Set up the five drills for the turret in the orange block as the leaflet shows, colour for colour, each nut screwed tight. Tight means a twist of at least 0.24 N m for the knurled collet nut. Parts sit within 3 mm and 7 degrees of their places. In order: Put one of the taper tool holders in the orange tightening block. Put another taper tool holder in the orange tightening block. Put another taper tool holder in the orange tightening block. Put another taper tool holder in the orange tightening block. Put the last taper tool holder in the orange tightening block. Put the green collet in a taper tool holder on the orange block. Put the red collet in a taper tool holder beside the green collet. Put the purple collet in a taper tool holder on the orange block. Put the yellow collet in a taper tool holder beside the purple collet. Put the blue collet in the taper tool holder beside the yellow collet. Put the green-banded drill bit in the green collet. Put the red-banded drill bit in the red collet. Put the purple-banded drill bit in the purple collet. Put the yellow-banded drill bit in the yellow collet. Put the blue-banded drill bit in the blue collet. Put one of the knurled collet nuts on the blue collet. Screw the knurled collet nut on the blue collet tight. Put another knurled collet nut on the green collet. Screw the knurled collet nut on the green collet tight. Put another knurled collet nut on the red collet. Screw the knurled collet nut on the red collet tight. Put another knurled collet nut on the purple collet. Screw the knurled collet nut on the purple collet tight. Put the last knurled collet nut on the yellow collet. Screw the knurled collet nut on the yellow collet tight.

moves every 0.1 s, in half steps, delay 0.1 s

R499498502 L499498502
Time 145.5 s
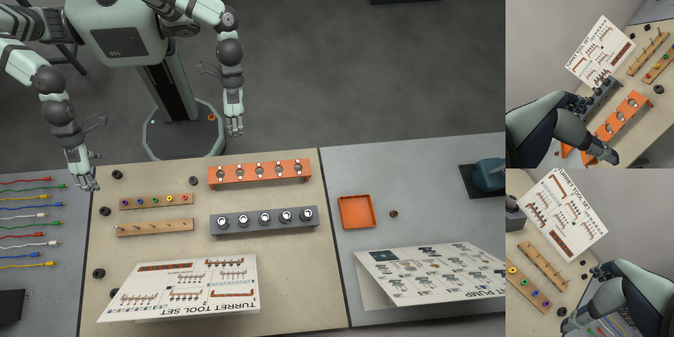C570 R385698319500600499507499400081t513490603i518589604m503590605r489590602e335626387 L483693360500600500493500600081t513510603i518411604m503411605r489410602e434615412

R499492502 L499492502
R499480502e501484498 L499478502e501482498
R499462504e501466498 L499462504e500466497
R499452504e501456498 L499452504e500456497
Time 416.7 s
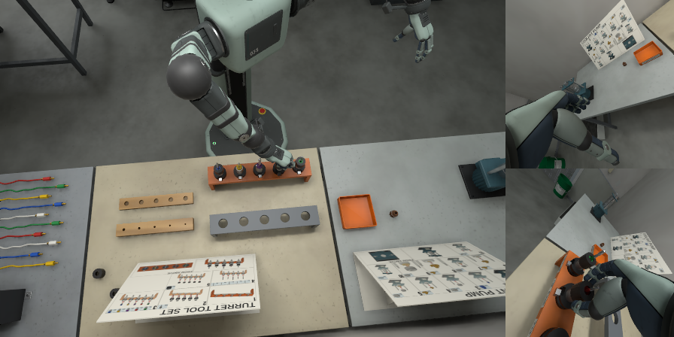C570 R523734339500600499598500480037t513514604i520564605m506564605r491534555e467624346 L622683415500600499441500580081t513510603i518411604m503411605r489410602e553604433

R500498500500390500500
R499498502500390500500
R499500502500390500500
R499500502502390501500
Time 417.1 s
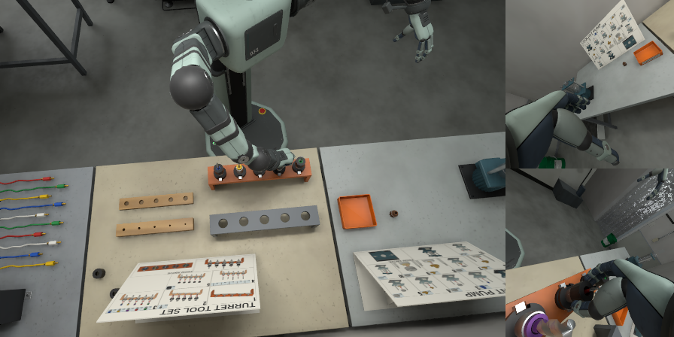C570 R523735338501600498583500555037t513514604i520564605m506564605r491534555e467628343 L622683415500600500441500580081t513510603i518411604m503411605r489410602e553604433

R499498502502392501500
R499498504500392500500
R499500504500406500500
R497500503502428501500
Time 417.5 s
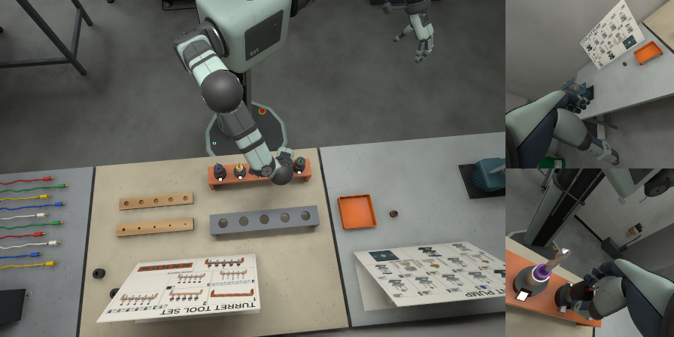C570 R523735338501600499521501598037t513514604i520564605m506564605r491534555e483634344 L623683415500600500441500580081t513510603i518411604m503411605r489410602e552604433

R497498503502460501500
R497498503500484500500
hold
hold
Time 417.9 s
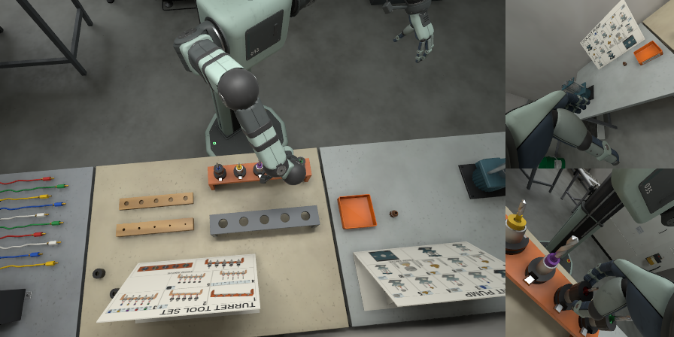C570 R523735339501600500495500600037t513514604i520564605m506564605r491534555e491636347 L623683415500600499441500580081t513510603i518411604m503411605r489410602e552604433

R499500502500504500500t500501500i500499500m500498500
R499500502500506500500t500505500i500495500m500495500
R499500502500508500500m500495500
R499498502500510500500t500501500i500495500m500494500
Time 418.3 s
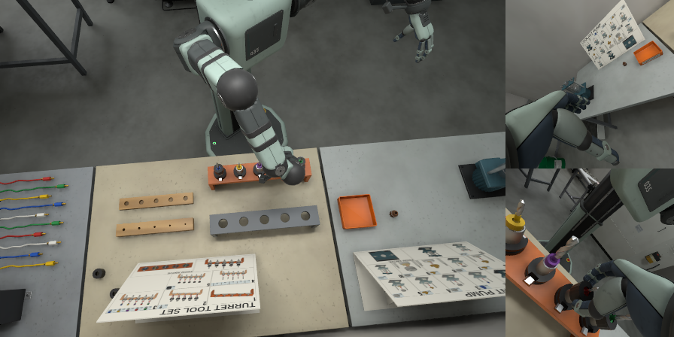C570 R523735338501600500497500600032t513516604i520561605m506561605r491534555e491636346 L623683415500600499441500580081t513510603i518411604m503411605r489410602e552604433

R499498502500522500500t500499500i500495500m500494500
R497498503500540500500i500495500m500499500
R497498500498570499500t500507499i500498499m500497498
R497498500498596499500t501515497i499497498m499495497r500500498
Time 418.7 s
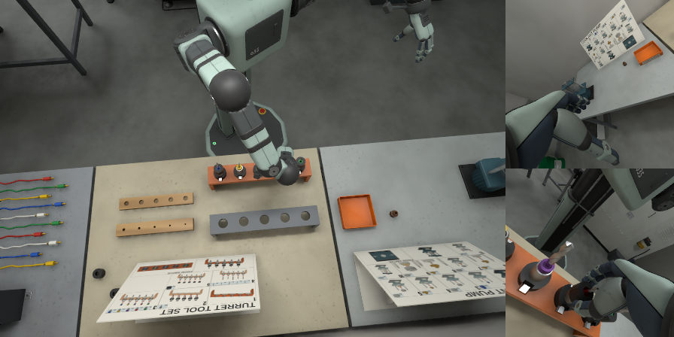C570 R523735339501600500519500598030t513515605i520557606m506558606r491534555e487635345 L623683415500600499441500580081t513510603i518411604m503411605r489410602e552604433

R497498500500608500500i499497499m499494498
R499498502500612500500t502512498i499496499r500500498
R500498503500610500500i500495499m500492498r500500498e432478499
R500498503500612500500r500500498
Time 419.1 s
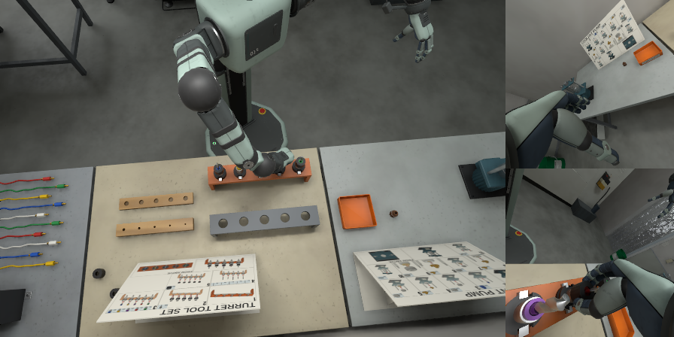C570 R523735338500600499582500557027t512519604i520558605m505559606r491534553e471630342 L622683415500600500441500580081t513510603i518411604m503411605r489410602e553604433

R500498503500612500500t502512497i499493499m500491497r500500498
R499498504500608500500t502514497m500490497r500500498
R499498504499602502500t502516496i499492498m499489496r500500498
R499500504499594502500r500501498e553480525
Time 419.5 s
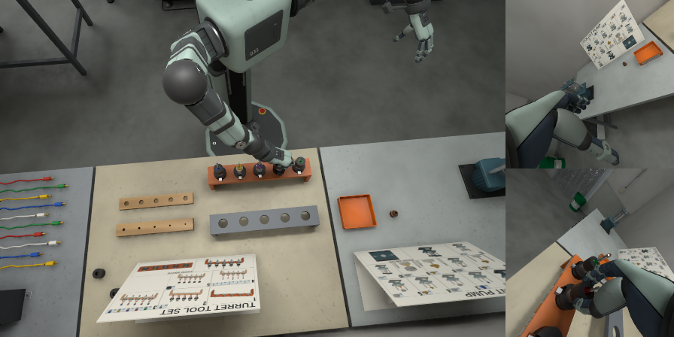C570 R523735339500600500598500481027t512519604i520558605m506559606r491534551e464626344 L622683415500600500441500580081t513510603i518411604m503411605r489410602e553604433

R500500503499586502500r500501498
R497500503500578500500r500501498
R497500503499574502500e604490554
R499500504499576502500e589508541
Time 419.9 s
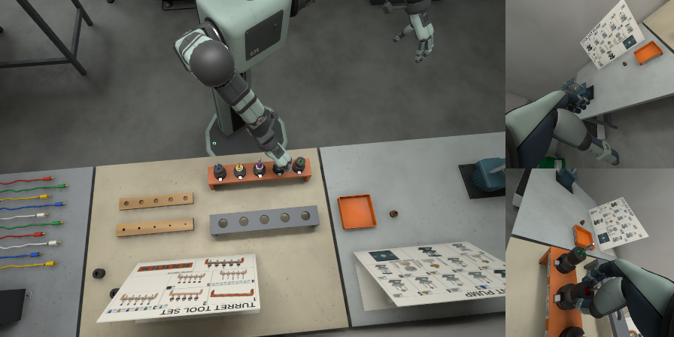C570 R524734339501600500570499429026t512519604i520557605m505559605r491535548e478621352 L623683415500600500441500580081t513510603i518411604m503411605r489410602e552604433

R500500503499580502500e575524523
R499500502500582500500e571528525
R499500502499592502500
R500500503499604502500
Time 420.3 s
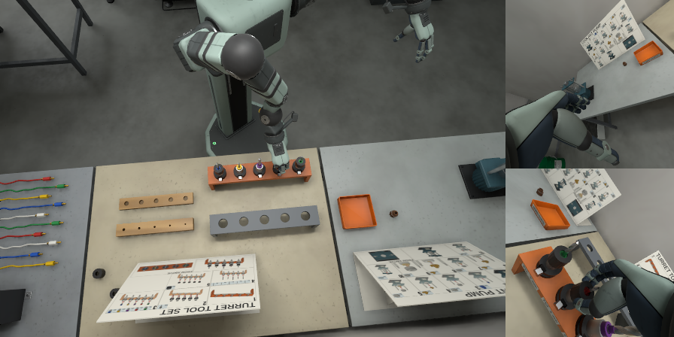C570 R524735339501600500521500402026t513519604i520557605m505559605r491535548e494624358 L623683415500600500441500580081t513510603i518411604m503411605r489410602e552604433

R500498503499610502500t502514497i499493499m500491497r500501499e554534523
R499498502500612500500t502512497i499494498
R499500502500614500500t502514497
R499500502500612500500t502516496i498492498m500490497
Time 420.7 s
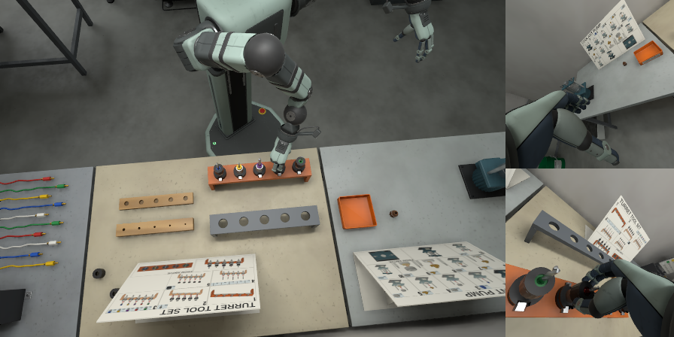C570 R524735338501600499446500416027t513519604i520557605m505559605r491536547e505629364 L623683415500600499441500580081t513510603i518411604m503411605r489410602e552604433

R497500503501612498500
R497500503501612498500e516544485
R497500503501612498500t501514497i499493499m500491497e515536492
R499500502500608500500t501515496i499493498
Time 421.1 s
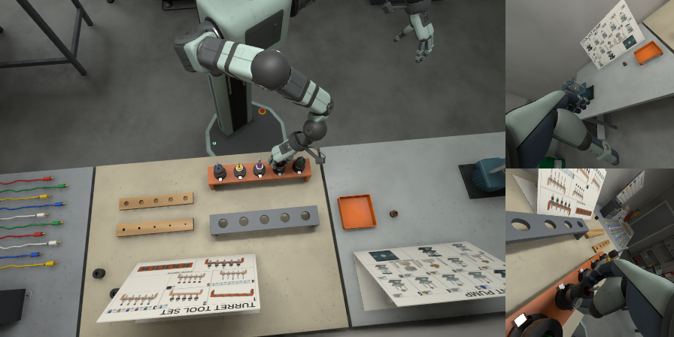C570 R524735338501600499402500481027t513519604i519558605m505559606r491536547e509638361 L623683415500600499441500580081t513510603i518411604m503411605r489410602e552604433

R499500502502594501500t501514497e496532478
R499500502501574498500t501515497i499492498m500490497
R499498502501546498500t501516496
Rm499490496
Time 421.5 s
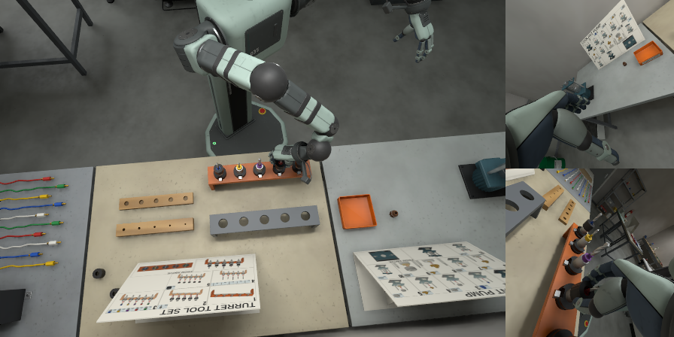C570 R523735338500600499409501542027t513519604i519558605m506559606r491536547e509644357 L623683415500600499441500580081t513510603i518411604m503411605r489410602e552604433

R499500502500502500500
hold
R500498503500500500500t500513497i499493498m500491497
R499498502500504500500t500506499i500497499m500496499
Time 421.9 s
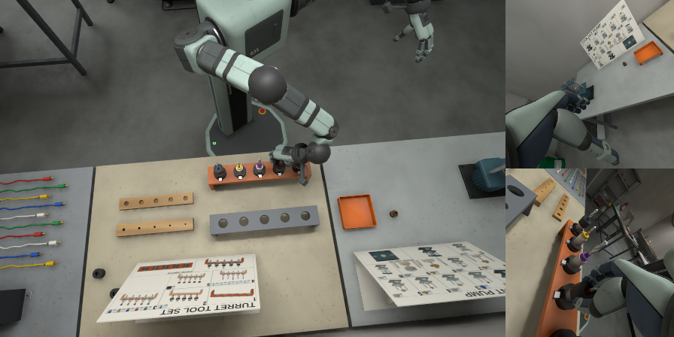C570 R523735338500600499411500546027t513519604i520558605m505559605r491536547e508645355 L623683415500600499441500580081t513510603i518411604m503411605r489410602e552604433

R499500502500508500500t500499500i500501500m501500500
R499500502500502500500m500501500
R497498503500494500500t500499500
R497498503498488499500t500499500i500501500m499500500
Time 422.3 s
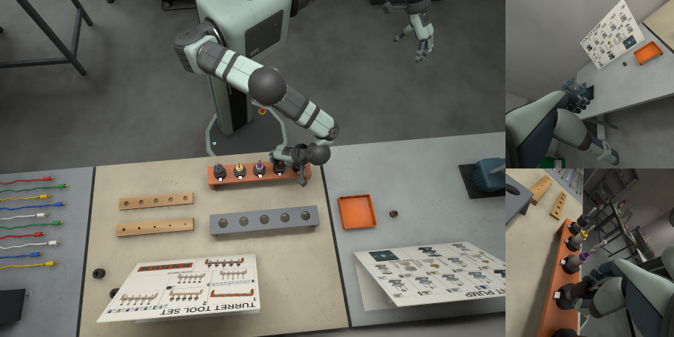C570 R523735338500600500412500548030t513518604i520560605m506561606r491536547e507645355 L623683415500600499441500580081t513510603i518411604m503411605r489410602e552604433

R497500503498484499500t500498500i500502500m500502500
R499500502500470500500t500496500i500504500m500504500
R499498502500450500500
R499498502500424500500t500498500r500499503
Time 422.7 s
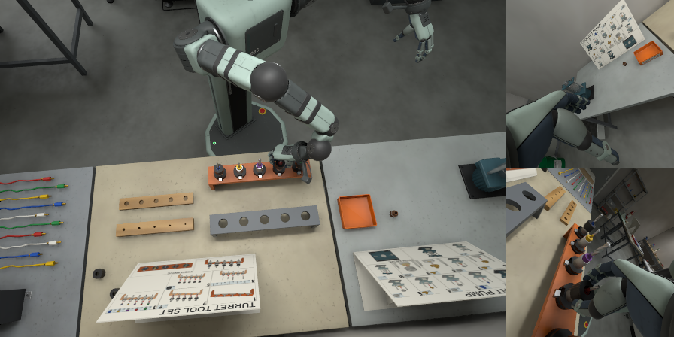C570 R524735338500600499405500532036t513515605i520563605m505564606r491536547e509644357 L623683415500600499441500580081t513510603i518411604m503411605r489410602e552604433

R497498503500404500500r500498505
R497498503500394500500m500499499r500498506
R497498503500392500500t500501500r500499505e499458534
R499500502500392500500
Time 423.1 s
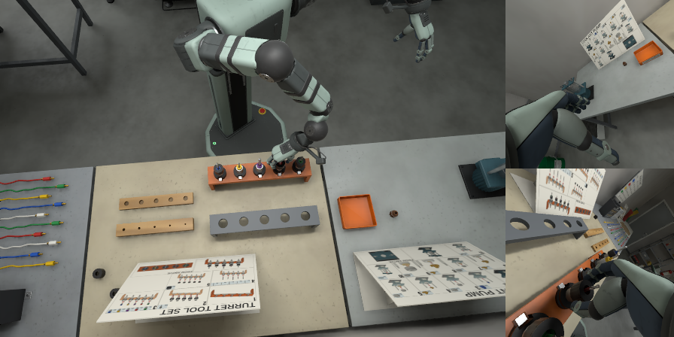C570 R524735339500600499407500464038t513514605i520564605m505564605r491534552e511636365 L623683415500600499441500580081t513510603i518411604m503411605r489410602e552604433

R499500502500392500500r500500502e479468503
R499498502500392500500e470472489
R497498500501392498500
R497498500500392497500
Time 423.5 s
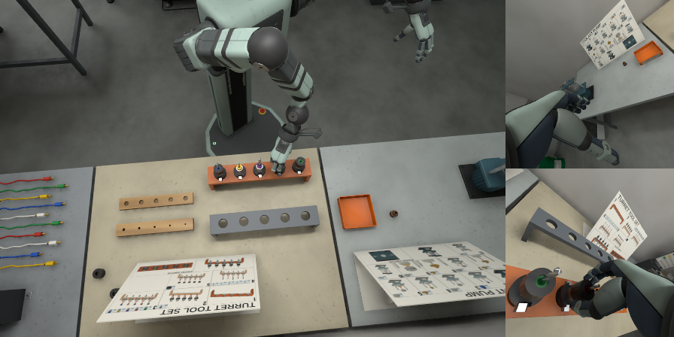C570 R524735339500600500460500409037t513515605i520564605m505564605r491534555e507629367 L623683415500600499441500580081t513510603i518411604m503411605r489410602e553604433

R496498502500392497500
R499498502498398499500
R499500502500408500500e438480461
R497500500500416500500e439478470
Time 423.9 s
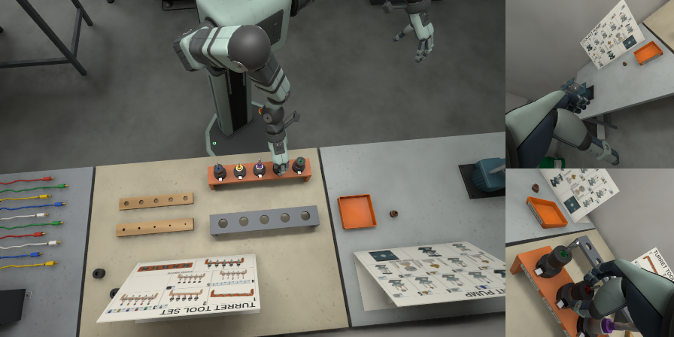C570 R524735339500600499533499405037t513515605i520564605m505564605r491534555e498623362 L623683415500600499441500580081t513510603i518411604m503411605r489410602e553604433

R497498500500422500500e424488460
R497498500500426500500
R498498499501424498500
R498498499501418498500
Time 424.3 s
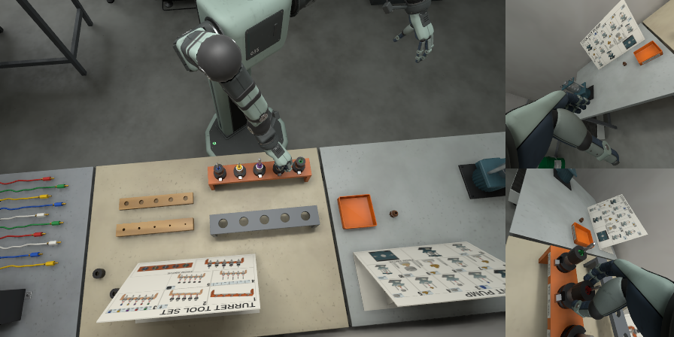C570 R524735339499600499577500436037t513515605i520564605m505564605r491534555e482620354 L623683415500600499441500580081t513510603i518411604m503411605r489410602e553604433

R497500500501414498500
R499500502500406500500
R499498502498398499500
R499498502498392499500
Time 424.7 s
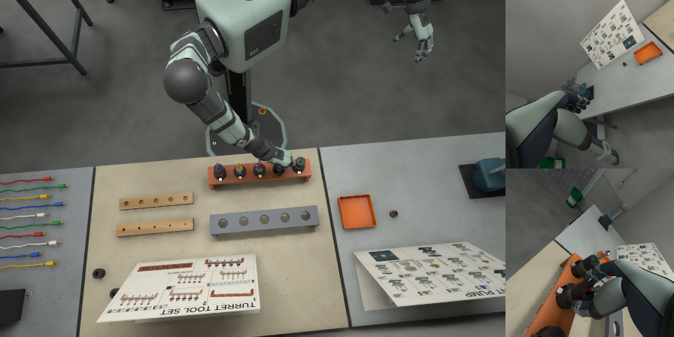C570 R523735339500600499600500495037t513515605i520564605m505564605r491534555e465625344 L622682415500600499441500580081t513510603i518411604m503411605r489410602e553604433

R499500502500390500500
R499500502500390500500
R499500502502390501500
R499498502502390501500
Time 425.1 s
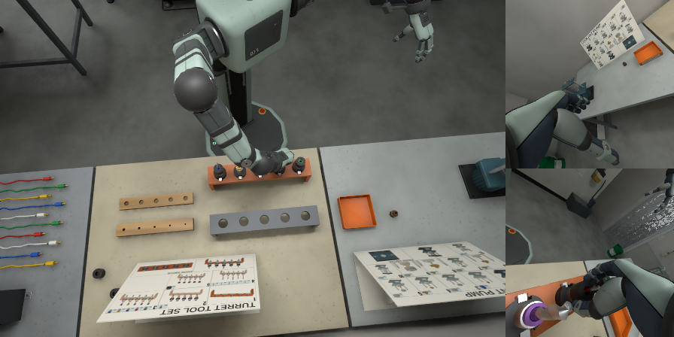C570 R523735338501600499574500567037t513515605i520564605m505564605r491534555e469630342 L622683415500600500441500580081t513510603i518411604m503411605r489410602e553604433

R500498503500392500500
R499498504500404500500
R497498503500422500500
R497500503500452500500
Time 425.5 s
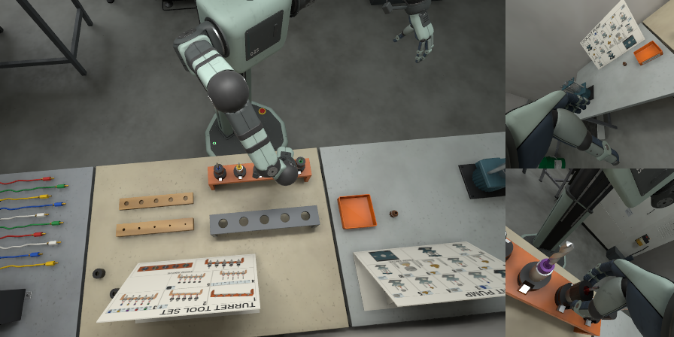C570 R524735338501600499509501600037t513515605i520564605m505564605r491534555e486635344 L623683415500600500441500580081t513510603i518411604m503411605r489410602e552604433

R499500502
hold
hold
R496498502499502502500i500499500
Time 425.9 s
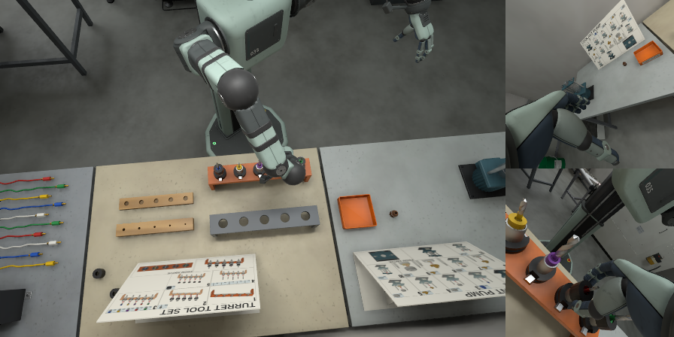C570 R524735338501600499495501600037t513515605i520564605m505564605r491534555e491636346 L623683415500600499441500580081t513510603i518411604m503411605r489410602e552604433

R497498503499504502500t500504500i500496500m500496500
R500498503500508500500t500505500i500495500
R499500502500512500500i500495500m500496500
R499500502500524500500t499499500i500495500m500496500
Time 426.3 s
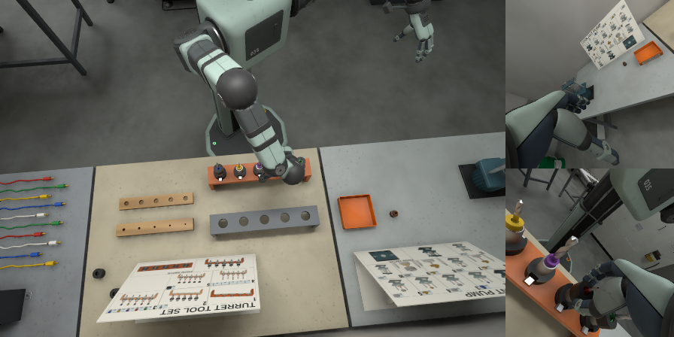C570 R524735338501600499499501600030t513517605i520560605m505561605r491534555e490636346 L623683415500600499441500580081t513510603i518411604m503411605r489410602e552604433

R499500502500540500500t500501500i500499500m500501500
R499500502500566500500t501507499i500497499m500498499
R497498500498592499500t502515496i499495498m500495498r500500498
R497498503500604497500t502519495i499491498m500492498
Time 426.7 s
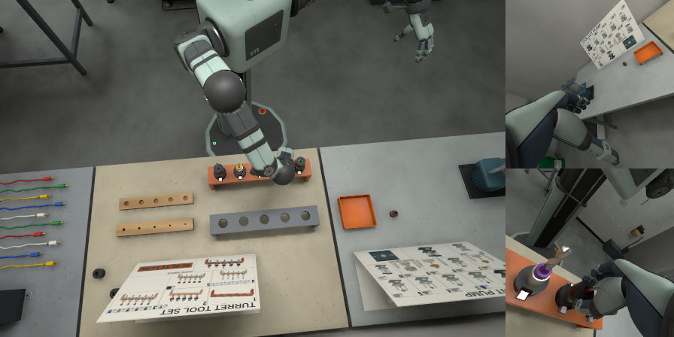C570 R523735338500600499535501594029t512518605i520559605m505560605r491534555e484634344 L623683415500600499441500580081t513510603i518411604m503411605r489410602e552604434

R499498504501608498500t502514496i499492498m500494498r500500498
R499496504500608500500t503515496i498491498m500493498r500500498
R499496504500608500500t504516496i498491498r500500498
R499498504500606500500r500500498
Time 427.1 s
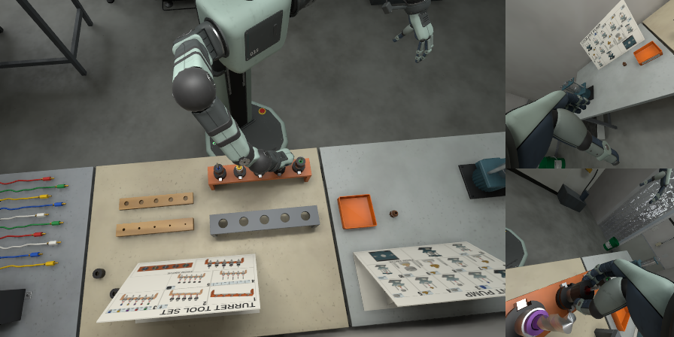C570 R523735338500600499591500542027t511519604i520559605m505559605r491534552e468629342 L622683415500600500441500580081t513510603i518411604m503411605r489410602e552604434

R500498503500606500500r500500498
R500498503499606502500e521478518
R499498504499602502500r500501498e548478524
R500498506497590500500e573480532
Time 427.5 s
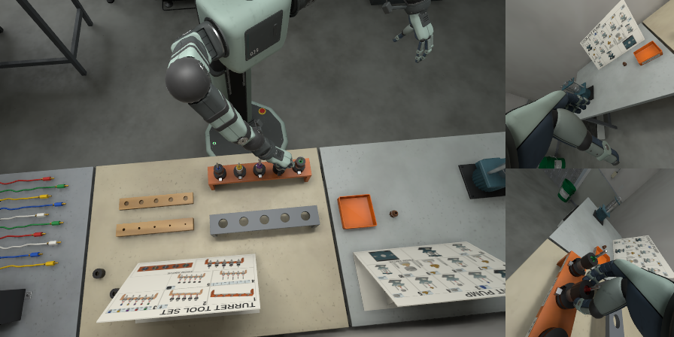C570 R523735338500600500595500468027t512520604i520559605m505559605r491534550e466625345 L622683415500600500441500580081t513510603i518411604m503411605r489410602e552604433

R502498504500580500500e580488533
R500498503500576500500r500501498e595490546
R500498503499574502500e600498550
R502498504499574502500e585514537
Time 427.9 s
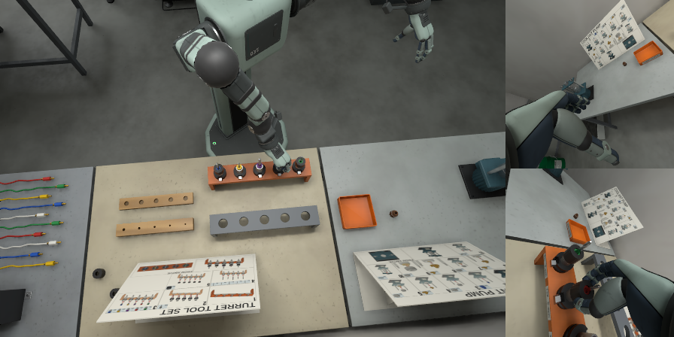C570 R524735339501600500562499421027t513520604i520559605m505559605r491536548e481622352 L622683415500600500441500580081t513510603i518411604m503411605r489410602e553604433

R502498504499578502500e574522531
R500498503499590502500
R502498501499602502500e570528535
R502498501499608502500
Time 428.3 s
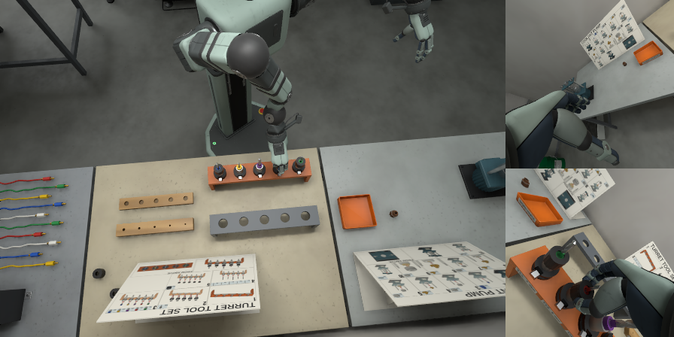C570 R524735339501600500508500400027t512520604i520559605m505559605r491536547e497625360 L622683415500600500441500580081t513510603i518411604m503411605r489410602e552604433

R502498501500604500500
R499498502500588500500t505516496i499490497
R499498502500570500500
R500498503502540501500
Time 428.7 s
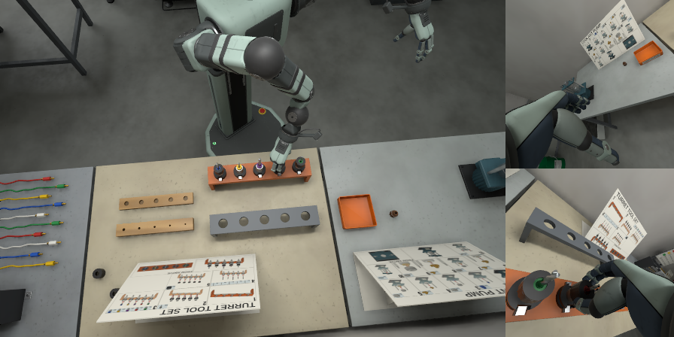C570 R524735339501600499443500418027t513520604i520559605m505559605r491536547e506631363 L623683415500600499441500580081t513510603i518411604m503411605r489410602e552604433

hold
hold
hold
R499500502500506500500t504526491i498485496m499488496
R499502502500512500500t505537483i497478493m499482493
